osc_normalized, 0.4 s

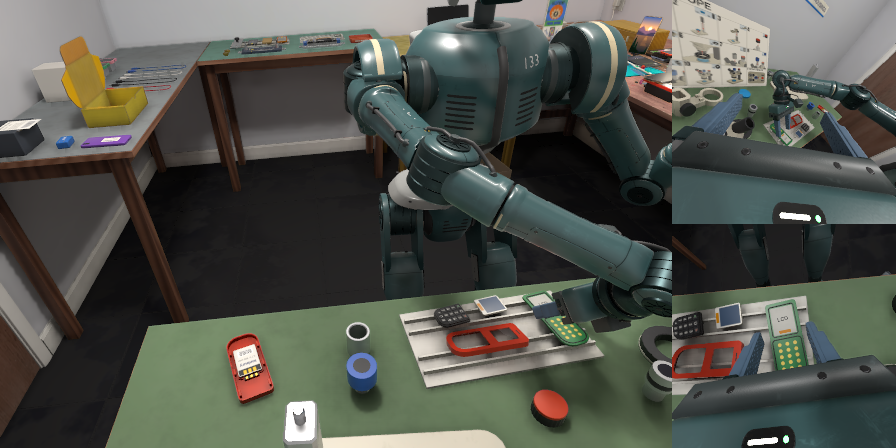R 428 26 42, -60 -9 -80, -16 99 0, 60. L 365 249 292, 67 -72 -19, -67 -69 25, 110. Base. Camera 871 -359 567, -82 5 -58, 10 99 -5

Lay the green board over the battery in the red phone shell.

[-0.002, 0.000, -0.056, 0.000, 0.000, 0.000, -0.08, 0.000, 0.000, 0.000, 0.000, 0.000, 0.000, -1.00, 0.000, 0.000, 0.000]
